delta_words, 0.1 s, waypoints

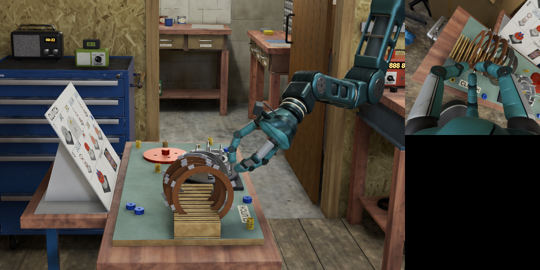R 89 427 1271, -70 71 -3, -7 -3 100, 17, tips 0 -17 152, 14 8 152, -14 8 152. Base. Camera 597, 0 27 96, 100 -2 0

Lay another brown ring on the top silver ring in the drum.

R left 5 down 2 near 4 tipnear 2 cw 1 open 1t500500500i500501500m500500500 B500500500
